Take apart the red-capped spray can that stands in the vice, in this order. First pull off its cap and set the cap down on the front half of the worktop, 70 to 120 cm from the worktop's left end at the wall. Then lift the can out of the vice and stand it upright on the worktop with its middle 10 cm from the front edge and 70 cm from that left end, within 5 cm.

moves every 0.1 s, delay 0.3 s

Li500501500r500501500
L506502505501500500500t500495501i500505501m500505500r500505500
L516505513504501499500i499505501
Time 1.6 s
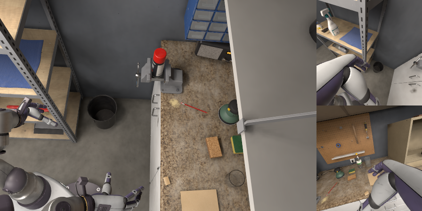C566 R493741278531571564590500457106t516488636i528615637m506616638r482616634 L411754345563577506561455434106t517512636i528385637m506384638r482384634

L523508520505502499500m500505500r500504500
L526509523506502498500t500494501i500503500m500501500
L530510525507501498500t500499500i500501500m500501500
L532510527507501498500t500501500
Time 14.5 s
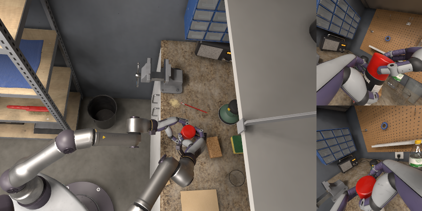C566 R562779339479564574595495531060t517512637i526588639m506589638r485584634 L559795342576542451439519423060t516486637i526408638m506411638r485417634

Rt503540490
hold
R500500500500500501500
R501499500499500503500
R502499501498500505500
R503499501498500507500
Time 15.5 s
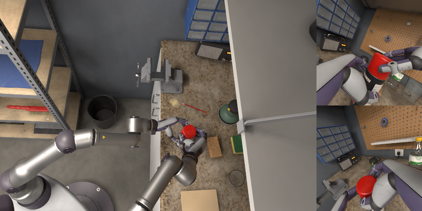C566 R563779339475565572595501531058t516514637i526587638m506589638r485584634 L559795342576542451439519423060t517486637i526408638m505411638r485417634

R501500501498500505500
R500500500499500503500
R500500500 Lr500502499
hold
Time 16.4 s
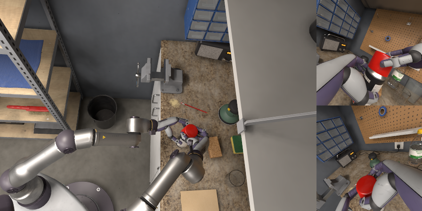C566 R564778339466563569594517531058t517514637i526587638m506589638r485583634 L559795342576542451439519423060t516486637i526408638m505411638r485416633

R497476494500501498500
R502479484501501498500
R509488473501501498500 Li498526496r500503499
R514499466501501497500
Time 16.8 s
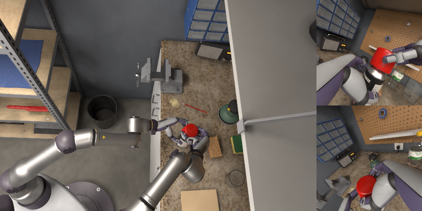C566 R563775339466563570594517531058t517514637i526587638m506588638r485583634 L559795342576542451439519423060t517486637i526408638m505411638r485417634

R516511465501501497500
R516523466501501497500
R514531468500501497500
R513539472500501497500
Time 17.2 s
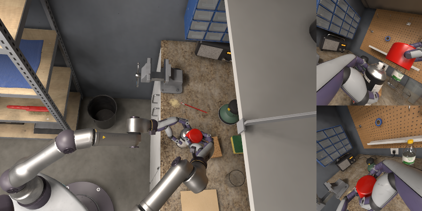C566 R567768329470564571595512529058t517514637i526587638m505589638r485583634 L559795342576542451439519423060t517486637i526408638m505411638r485417634

R510544477500501497500
R508548483500502496500
R505551487501503496500
R502550491501503497500
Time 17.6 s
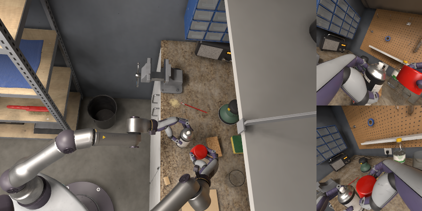C566 R574781315474564572596507528058t517514637i526587638m505589638r485583634 L559795342576542451439519423060t517486637i526408638m505411638r485417633

R501549494500504497500
R499543498499505498500
R498539499499505498500
R498534500499505498500 Lt503460490i498526496r500503500
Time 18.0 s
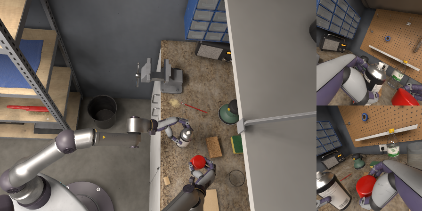C566 R577803309480564574597502524057t517514637i526587638m505589638r485583634 L559795342576542451439519423060t517486637i526408638m506411638r485417633

R499527500499505499500
R499520501500505500500
R499514500500505500500 Lr500502500
R499507499
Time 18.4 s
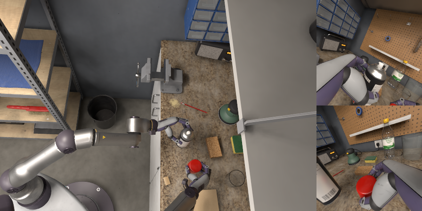C566 R577820308489565575599498516057t517514637i526587638m505589638r485583634 L559795342576542451439519423060t517486637i526408638m505411638r485417634

R499502500500501500500
hold
R500500500
hold
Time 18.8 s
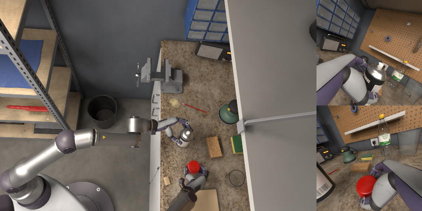C566 R577827308494566575599498510057t517514637i526587638m506589638r485583634 L559795342576542451439519423060t515486637i526408638m506411638r485416634

R500502500
R500504500 Lt506460490r500503499
R500505500
R500504500
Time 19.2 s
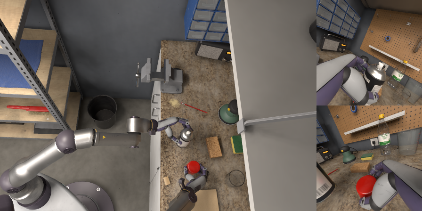C566 R577827308494565575600498510057t517514637i526587638m506589638r485583634 L559795342576542451439519423060t515486637i526408638m505411638r485416634

R500504500
R500504500
R500505500
R500500500
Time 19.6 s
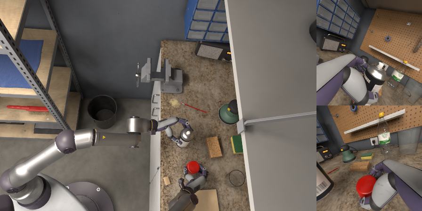C566 R577829309494566575600498510057t517514637i526587638m506589638r485583634 L559795342576542451439519423060t516486637i526408638m505411638r485417634

hold
hold
hold
hold
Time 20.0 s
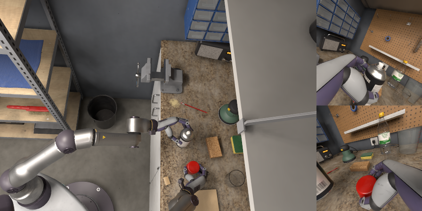C566 R577829309494566575600498510057t517514637i526587638m506588638r485583634 L559795342576542451439519423060t516486637i526408638m506411638r485417634

Rt501541489i499478496
Rt500524496i499488498m500492498r500497499
Rt500502500i500499500m500499500r500499500 L500500499
Rt500499500i500501500m500501500r500501500
R500500499t500499500i500502500m500502500r500502500
Rt500499500i500502500m500502500r500503500
Rt500499500i500502500m500503500r500503500
R499499499t500492499i501507500m500507500r499511500
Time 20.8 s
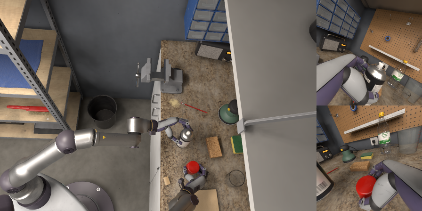C566 R577829309494566575600498510061t517511637i526588638m505589638r485583634 L559795342576542451439519423060t516486637i526408638m506411638r485417634

R499498498t500490499i501512500m500512500r499514500 L499501499
R500495495t500487500i501515500m500515500r498520500 L499503499
R500491490501500500500t499488501i501512501m500514500r498517500 L499504498
R499486485501501500500i501508500m500508500r499511500 L498505498
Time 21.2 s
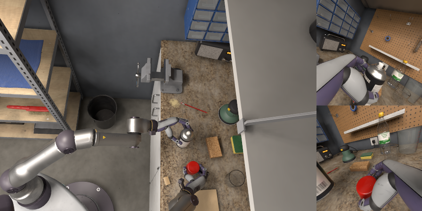C566 R577829308494566575600498510065t517510637i526591638m505592638r485586634 L560795342576542451439519423060t516486637i526408638m505411638r485417634

R498483480501501499500i500503500m500502500r500504500 L498505498
R496480477 L498506499
R494478474501500499500 L499508498
R491476475502500499500 L499509498
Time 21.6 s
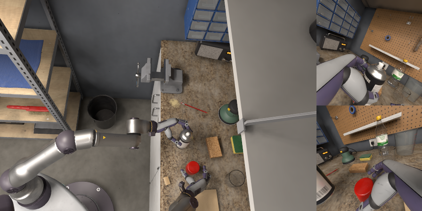C566 R576825304494565576600498509100t516493637i528609639m505610638r483609634 L559797341576542451439519423060t516486637i526408638m505411638r485417634

R489476475501500499500 L498510498
R488477476501500499500 L498510499
R487479478501500499500 L499510499
R487481481 L500509499
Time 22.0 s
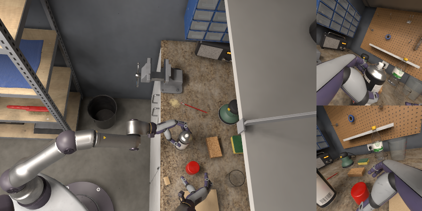C566 R574816293496563577600496508100t516493637i528610638m505610638r483610634 L559801341576542451439519423060t516486637i526408638m505411638r485417633

R488483483 L500506499
R491488488500499499500t500501500 L500503500
R495494494
R499499499500500500500 L500499500500499500500
